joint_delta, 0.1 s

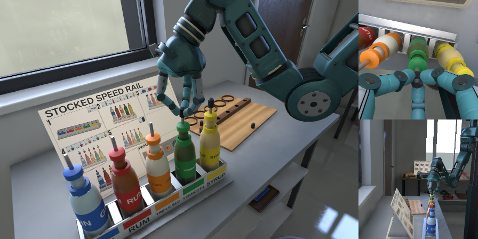R joints -12 23 120 19 -104 161, 488 118 278, 4 0 -100, -75 -66 -3, 8, tips 0 -14 150, 10 6 150, -11 6 150. Torso joints 783. Base. Camera 293 481 503, 42 -74 -52, -89 -46 -6

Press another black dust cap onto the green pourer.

R500489488498521493492t500514492i486490491m514491491 B500500500
